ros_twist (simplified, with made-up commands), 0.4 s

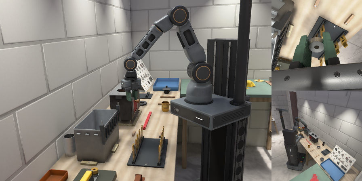R 393 -168 225, 0 0 -100, -100 8 0, 24. Base. Camera 1008 897 594, -50 -83 -26, -85 53 -4

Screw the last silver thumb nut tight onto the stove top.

twist: {linear: {x: -0.008, y: -0.221, z: 0.054}, angular: {x: 0.01, y: -0.01, z: 0.58}}
gripper: {position: 0.012}
cmd_vel: {linear: {x: 0.000, y: 0.000}, angular: {z: 0.000}}
